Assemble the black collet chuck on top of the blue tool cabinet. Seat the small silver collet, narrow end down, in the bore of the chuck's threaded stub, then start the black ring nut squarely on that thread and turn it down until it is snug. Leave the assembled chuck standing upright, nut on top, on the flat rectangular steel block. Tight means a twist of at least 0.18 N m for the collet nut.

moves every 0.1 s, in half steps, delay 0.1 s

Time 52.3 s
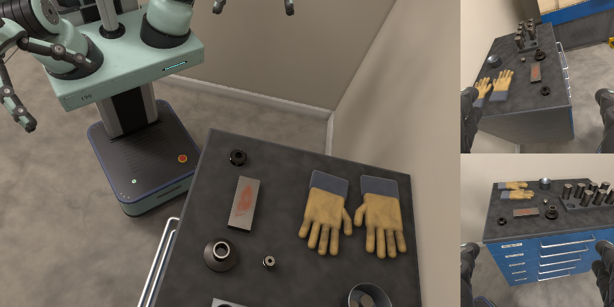C558 R418631366574557465456502410153t500408677i515590678m485590678e341552467 L523618433495557418405523521152t500592677i515409678m485409678e484570568

hold
R510504494t500504500i500497500m500497500 L501504494503498504500t500496500i500504500m500504500
R526512484497498501500t500507500i500493500m500493500 L504508484507494513500t500493500i500508500m500508500
R549522469496496503500t500510500i500490500m500490500 L509516469513488522500t500490500i500510500m500510500
R570530455495494502500t500510500i500490500m500490500 L512524454519480532500t500490500i500510500m500510500
R583534448492494503500t500509500i500490500m500490500 L515532445523478539500t500491500i500510500m500510500
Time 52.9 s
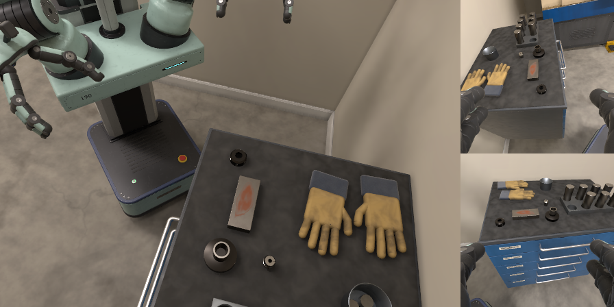C558 R426634362574557466458500409141t500417677i515581679m485581679e341551459 L524621429493562422402510516141t500583677i515419678m485419678e485565562

R588538446492494503500t500507499i500490499m500490499 L514534442524476541500t500493500i500510500m500510500
R590538447492494503500t500506499i500490499m500490499 L513536444526474538500t500494500i500510500m500510500
R587538448492494503500t500506500i500490500m500490500 L511538443527470534500t500494500i500511500m500511500
R583536448492494503500t500507500i500490500m500490500 L508540441527468530500t500493500i500511500m500511500
R583534448492494503500t500508500i500489500m500489500 L507544443527470530500t500493500i500511500m500511500
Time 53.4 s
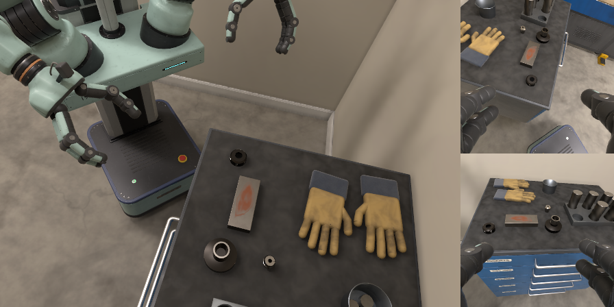C558 R449644348575558467464493407114t500429677i515565678m485565678e346550424 L527631413487576436404474489114t500571677i515435678m485435678e494553535

R585534447492494503500t500508500i500488500m500488500 L504546444528468528500t500492500i500511500m500511500
R588536446492494503500t500508500i500488500m500488500 L502550443530464524500t500492500i500509500m500504500
R587536444490494502500t500508500i500495500m500495500 L499554441531462523500t500491500i500505500m500505500
R587536444490494502500t500509500i500495500m500495500 L497558440532460521500t500491500i500503500m500504500
R589536444489492503500t500509500i500496500m500496500 L496560442532460516500t500491500
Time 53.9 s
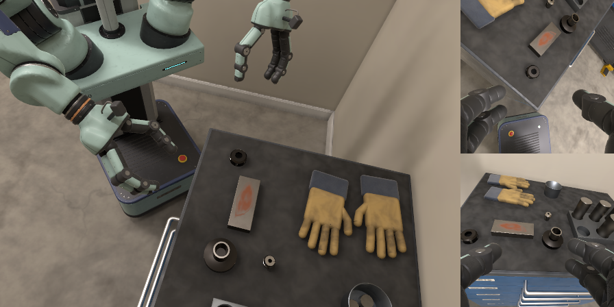C558 R475656333575557468471485405086t500442677i515551678m485551678e367558393 L528646397484589457425460447088t500558677i515448678m485447678e508552503

R590536443489492503500t500509500 L491562444532458512500t500499500i500505500m500504500
R586536441490494502500t500501500i500496500m500496500e578544439 L488564444531456509500t500503500i500501500m500501500
R587538444493496501500t500507499i500492499m500492499e575550442 L487568446531456505500t500500499
R587540444495498502500t500502500i500499500m500499500 L486570448530454502500t500499500i500500499m500501500
R589538444495498502500t500505500i500498500m500498500 L483572449528454498500t500490499i500506499m500507499
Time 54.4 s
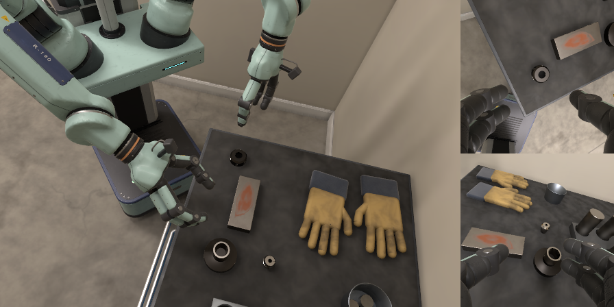C558 R499666318576558469477478405069t500452676i515543678m485543678e388571376 L525665383489597479457477413082t500555677i515450678m485450678e512557474

R587538444495496502500t500500501i500504500m500504500 L482574452526454493500t500499500i500499500m500500499
R587540444495496502500i500503500m500503500 L478574455525456490500t500499500m500498500
R586542443495496502500t500499500 L480564460521462490500
R586540445494496499500 L487546473515472492500
R573532450494498499500e537596454 L494526486509482496500
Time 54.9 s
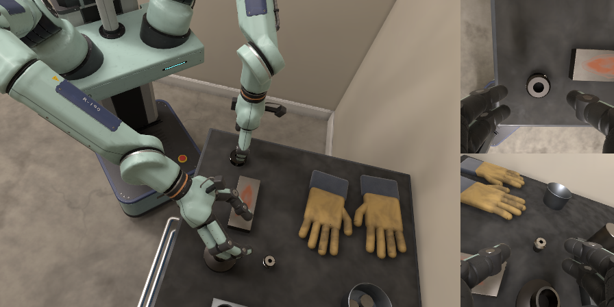C558 R523678304576558470482474405072t500452677i515546678m485547678e399596359 L521682372499600498491498400080t500552677i515450678m485450678e504567447

R553522462e533570474 L496510494504492497500
R532512476496500500500
R514506487 L499500502
R503498495
hold
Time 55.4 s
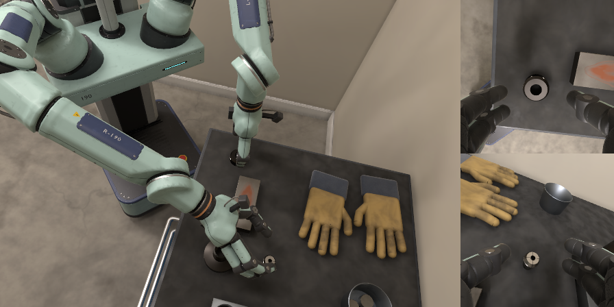C558 R531681299576558469483472406072t500452677i515547678m485547678e404607355 L521684371500600500495500400080t500552677i515450678m485450678e503568445

hold
hold
R509510496t500501500i500499500m500499500 L499514502t500499500i500501500m500501500
R520522492t500505500i500495500m500495500 L497530501t500495500i500505500m500505500
R525538490t500508500i500492500m500492500 L499544502t500492500i500508500m500508500
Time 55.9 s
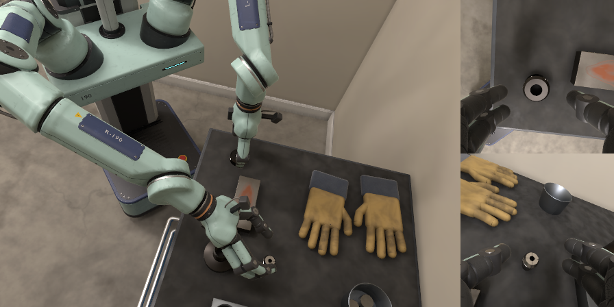C558 R532682299576557469483472406072t500452677i515546678m485546678e405607355 L520686372500600500495500400079t500552677i515450678m485450678e503568445

R525542490t500511500i500489500m500489500 L500550500t500490500i500510500m500505500
R516540495t500511500i500488500m500488500 L499544502t500494499i500504499m500504499
R506532496t500503499i500498500m500498500 L497534501t500499500i500501500m500501500
R501526498t500510498i500493499m500493499 L499524502t500498500i500502500m500504500
R500518500t500502500i500498500m500498500 L500518500t500494500i500505500m500504500
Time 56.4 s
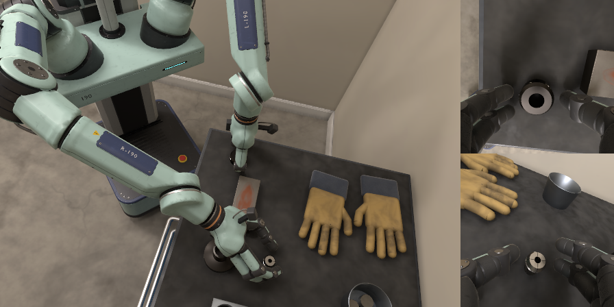C558 R537693297576557469483472406047t500465676i515534678m485534678e411617353 L520697372500600500495500400062t500543676i515458678m485457678e504573440

R500510500t500502500i500498500m500498500 L501510498t500486497i500511498m500510498
Rt500508498i500492499m500492499 Lt500499500i500501500m500502500
Rt500499500i500501500m500501500 L500502500t500504501
Rt500505499i500496499m500496499 Lt500507502i500495502m500497502
Rt500498502i500500501m500500501 Lt500499501i500500501m500500501
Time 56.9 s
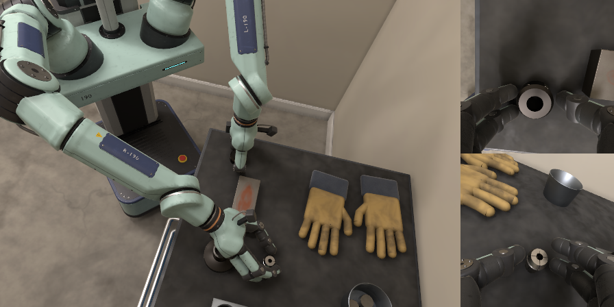C558 R537694297576557469483472406036t500471675i515529677m485529677e411618353 L520698371500600500495500400053t500538676i515463677m485463677e504573439

R500502500t500503501i500496501m500496501 Lt500495500i500504500m500504500
Rt500505501i500493501m500493501 Li500505500m500505500
Rt500509500i500490500m500490500 L500502500t500494500i500505500
Rt500501500i500499500m500499500 Lt500495500i500505500m500505500
Rt500503499i500498499m500497499 Lt500495500i500505500m500504500
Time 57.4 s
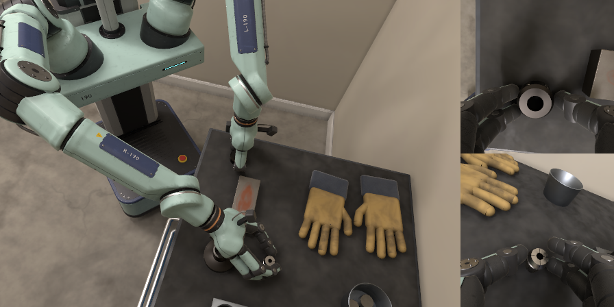C558 R537695297576557469483472406024t500476677i515521678m485523679e411618353 L520698371500600500495500400044t500533677i515467678m485467678e504573439

Rt500506497i500497498m500495497 Lt500499500i500501500m500499500
Rt500508497m500494497 Lt500495498i500503499m500502499
Rt500508498i500495499m500493498 Lt500492498i500505499m500505499
Rm500492498 Lt500489497i500508498m500508498
Rm500491498
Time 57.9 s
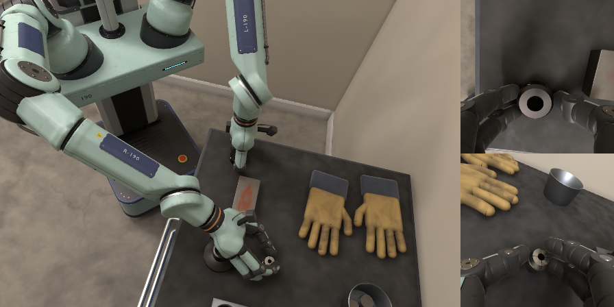C558 R537695297576557469483472406019t500479675i515517676m485525678e411618353 L520698371500600500495500400042t500532676i515467678m485468678e504573439

R500496500t500506498i500498499m500489497 L500500500
R498486499500498500500m500488497 L499488502
R497470501i500498500 L500472500
R493448501500496500500 L500448500
R492430503500494500500 L499432497
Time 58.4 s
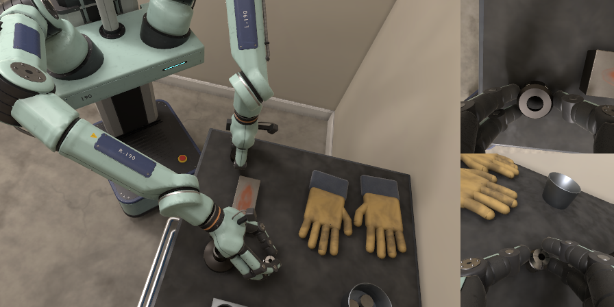C558 R536689297576557470484472405018t500479676i515515676m485524679e407617352 L520693371500600500495500400041t500531676i515468678m485468678e503571442

R481426502500492500500e456488489 L495428484500498500500
R470430502500490500500 L492432467502494501500
R450452506502484501500 L491446448502488501500
R431474507503478499500 L487462433500484500500
R419492508501474498500 L486474430500484500500
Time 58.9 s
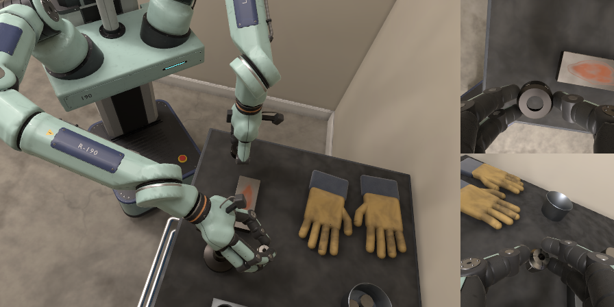C558 R526674299579558480496472404017t500479676i515514676m485524679e391618347 L518677361500600500503500400041t500531676i515468678m485468678e499571440

R419498510501476498500 L486480435500486500500
R424502513500476500500 L491486453500490500500
R434508511500478500500 L494490468498494499500
R454516506 L497494483498496499500
R478520504503494499500
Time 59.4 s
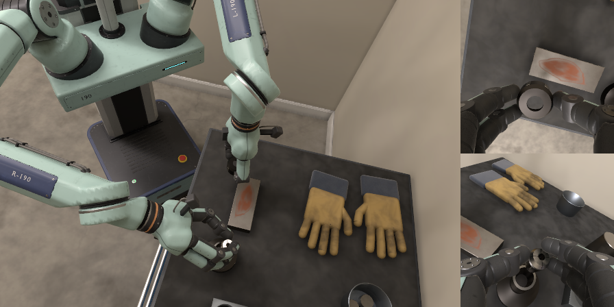C558 R508675301582557493512471405017t500480676i515514676m485524679e373627344 L516673350500600500511500401041t500531676i515468678m485468678e496576432

R494514504
hold
hold
hold
R498510504
R499520506
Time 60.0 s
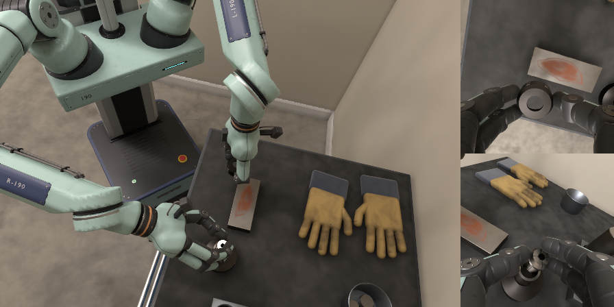C558 R507677301582557495514472405017t500479676i515514676m485524679e370631343 L516673349500600500512500401041t500531676i515468678m485468678e495577432

R499524506
R499522502t500507498i500499500m500487496
R498520499e500502500
R498518499
hold
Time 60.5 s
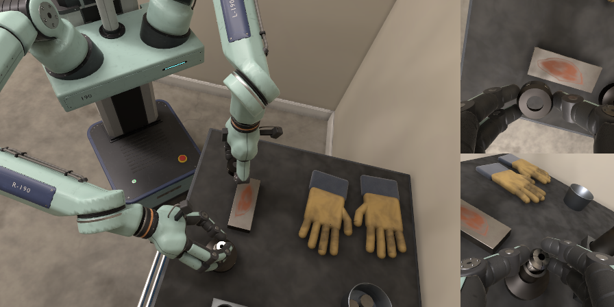C558 R506683302582557495514472405017t500479676i515514676m485524679e370633343 L516673349500600500512500401041t500531676i515468678m485468678e495577432

R499504502
hold
hold
Rt500495500i500506502m500504500
Rt500491502m500508502
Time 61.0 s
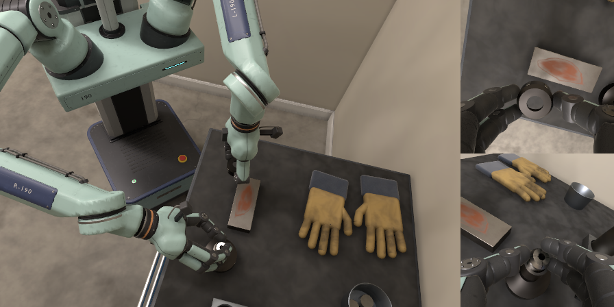C558 R506684302582557495514472405017t500480676i515514676m485524679e370634343 L516673349500600500512500401041t500531676i515468678m485468678e495577432

Rt500490503i500508503m500508502
Rt500490502i500508502m500508501
Rt500492501i500508502m500507501
Rt500493500i500508502m500506500
Rt500493500i500508502m500506500
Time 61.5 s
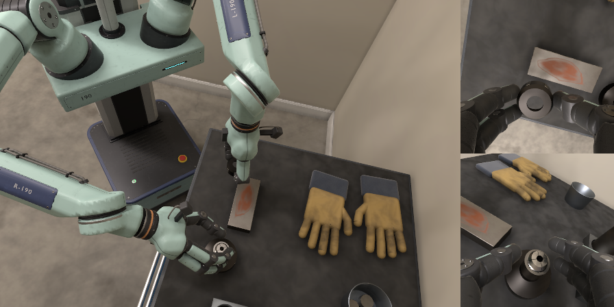C558 R506684302582557495514472405044t500465678i515526680m485536681e370634343 L516673349500600500512500401041t500531676i515468678m485468678e495577432

Rt500493500i500508502m500505500
Rt500493500i500508502m500505500
Rt500493499i500508501m500505499
Rt500493499i500507500m500505499
Rt500493499i500506500m500505499
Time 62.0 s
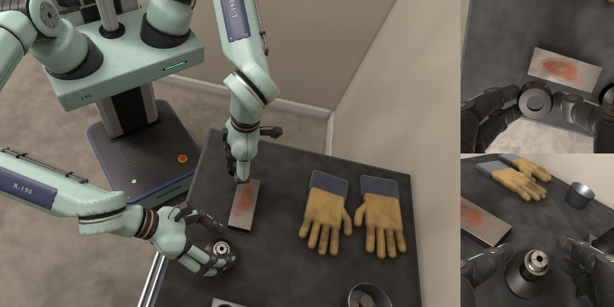C558 R506684302582557495514472405062t500455678i515537682m485542680e370634343 L516673349500600500512500401041t500531676i515468678m485468678e495577432

R500502500t500490499i500511499m500511499
R501508498505502491500i500512499m500511499
R501516498509506482500i500512499m500511499
R499524497511508474500i500512499m500507499
R499526497513508471500i500512498
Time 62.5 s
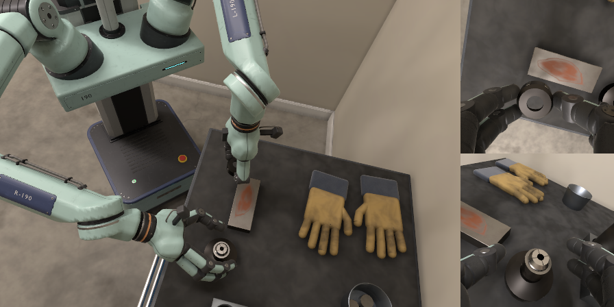C558 R507687302587548495508476403088t500445677i515554681m485557679e366643343 L516673349500600500512500401041t500531676i515468678m485468678e495577432

R499528497514508469500i500511498
R499528497513508471500i500511498
R499532497509506478500i500508498
R501534498
R501532498502500496500i500502499
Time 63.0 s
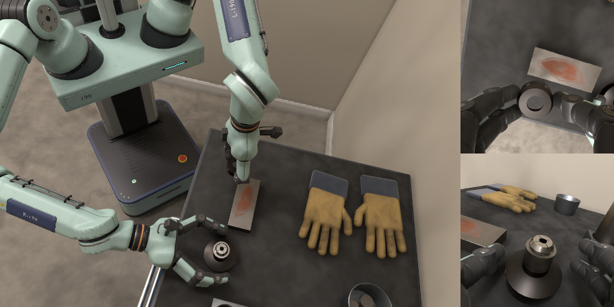C558 R507695301595530494498485401096t500444677i515568678m485558678e362667346 L516673349500600500512500401041t500531676i515468678m485468678e495577432

R502524501501500498500
R499514502
hold
hold
hold
Rt500508500m500485500
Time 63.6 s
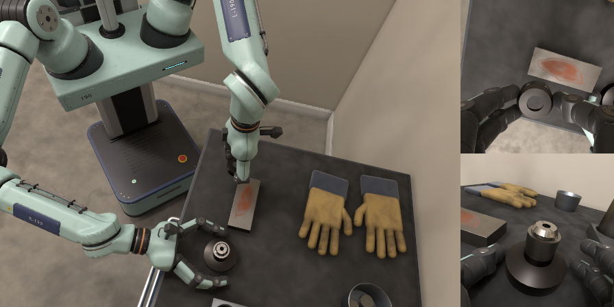C558 R507698301595529494498485401097t500444677i515568678m485558678e362671346 L516673349500600500512500401041t500531676i515468678m485468678e495577432

hold
Rt500506500m500486500
Rt500505500m500489500
Rt500509499m500485499
R502500501t500512498m500485498
Rt500515497m500485498
Rt500516497
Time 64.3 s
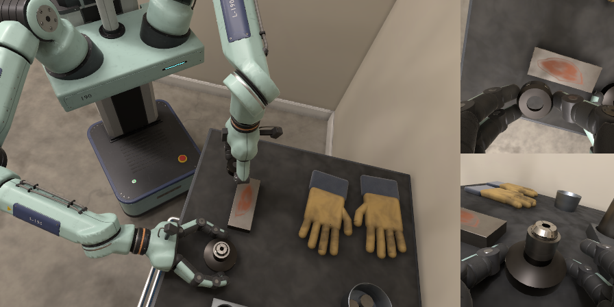C558 R507698301595529494498485401086t500450677i515568678m485547679e362671346 L516673349500600500512500401041t500531676i515468678m485468678e495577432

R500500500t500517497
Rt500518498
hold
hold
R488500505 L492500489
R476500517 L483502476
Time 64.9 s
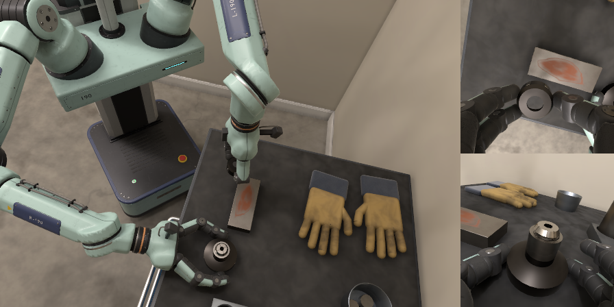C558 R507698301595530494498485401084t500453676i515568678m485550679e361670346 L516673349500600500512500401041t500531676i515468678m485468678e495577431

R459500528 L471502460
R449498539e437484508 L461502449500498500500
R454498551e440474507 L454502441
R465498559e450468506 L451504437
R485498564e470462501 L452504435
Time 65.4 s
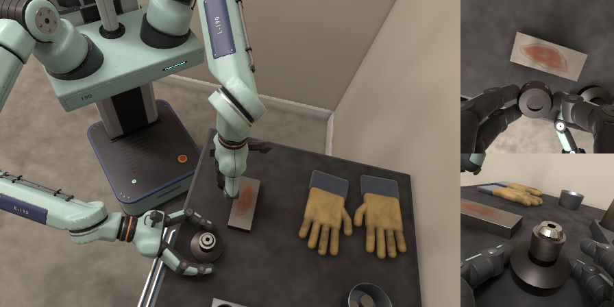C558 R497698309595529493497485401082t500456677i515568678m485553679e349667348 L508674338500600500513500401041t500531676i515468678m485468678e491585423

R503498564e489452495 L456508437500498500500
R511498553e502452492 L465514450
R510498537e508464493 L476522468
R505498521e506482496 L489520483
L496516494
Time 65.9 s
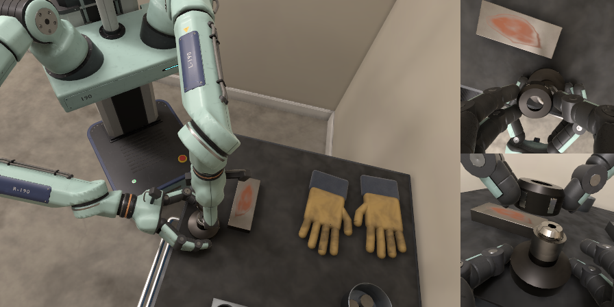C558 R496698322595529493497485401082t500457676i515568678m485553679e346654347 L498677324500600501513501401041t500531676i515468678m485468678e484603411

hold
R502498501
hold
hold
L499504493
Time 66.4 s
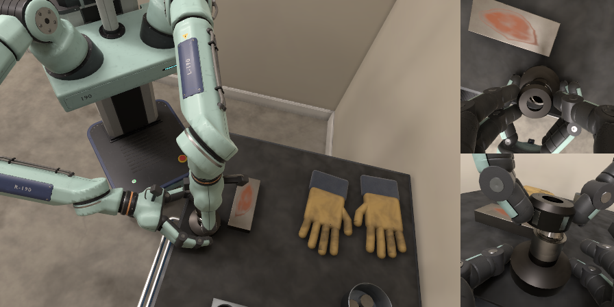C558 R496698324595530494498485401082t500457676i515568678m485553679e347654346 L497680323500600500513500401041t500531676i515468678m485468678e484604410

L499510488
L500514491
L499514497
L499514502
L499512502
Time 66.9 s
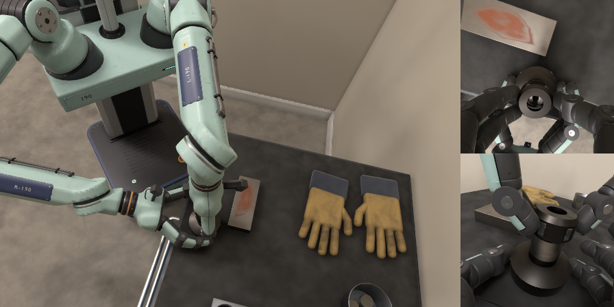C558 R496698324595530494498485401082t500457676i515568678m485553679e347654346 L497683321500600500513500401041t500531676i515468678m485468678e484608409

L500512500
L500512500
hold
hold
L500502500500520500500
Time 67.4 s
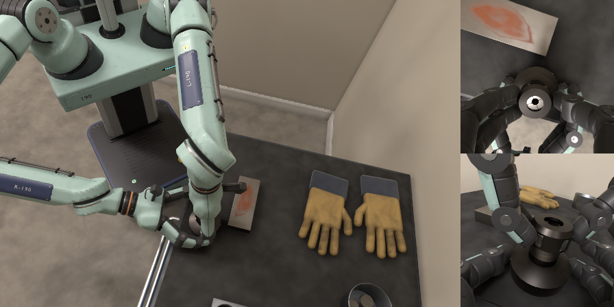C558 R496698324595530494498485401082t500457676i515568678m485553679e347654346 L497685321500600500513500401041t500531676i515468678m485468677e484608409

L499502502500542500500
L499502502500564500500
L499502502500580500500
L499502502500586500500
L499502502499588502500
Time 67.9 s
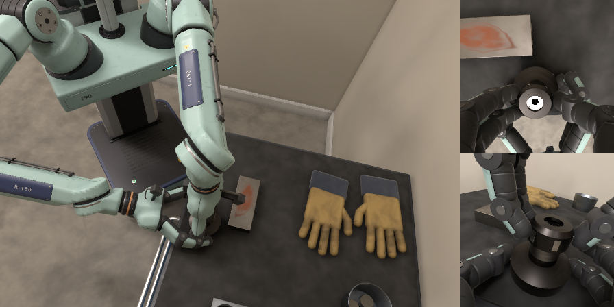C558 R496698324595530494498485401082t500456676i515568678m485553679e347654346 L497685321500600500470500405041t500531676i515468678m485468677e485608409

L499502502500588500500
L499502502500588500500
L499502502500588500500
L499502502500588500500
L501502503500588500500
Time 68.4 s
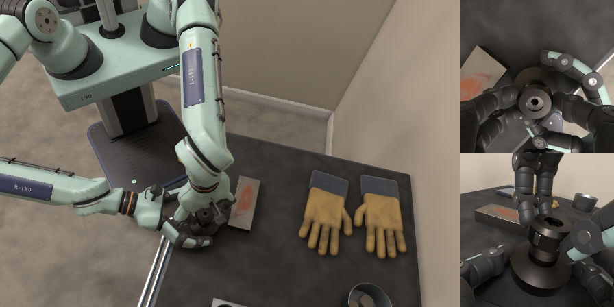C558 R496698324595530494498485401082t500457676i515568678m485553679e347654346 L496685322500600500407500464041t500531676i515468678m485468677e488607410

L502502501500586500500
L500502500500586500500
L500502500500588500500
L502502501500588500500
L502502501502588501500e517510502
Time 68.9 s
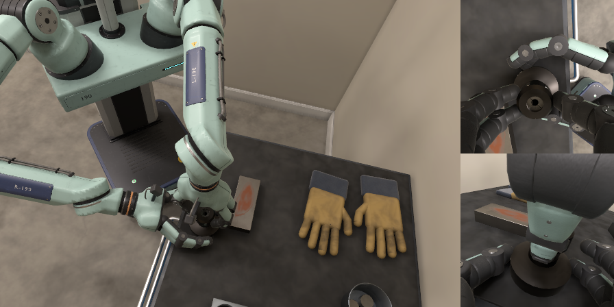C558 R496698324595530494498485401082t500457676i515568678m485553679e347654346 L496685322500600500407501536041t500531676i515468678m485468677e490607410

L502502501502588501500
L500502500500588500500
L500502500500588500500
L500502500500586500500
L500502500500584500500
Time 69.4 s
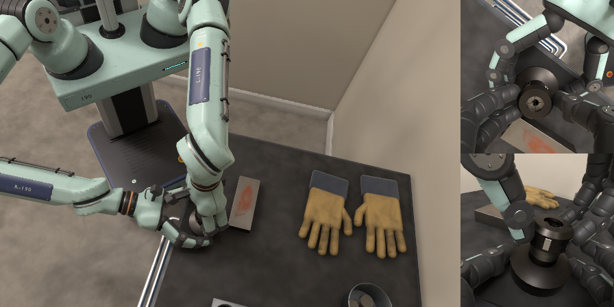C558 R496698324595530494498485401082t500457676i515568678m485553679e347654346 L497686322500600500463500593041t500531676i515468678m485468677e493608411

L500502500500584500500
L500502500502584501500
L500502500502584501500
L500502500500584500500
L500502500500584500500e513510500
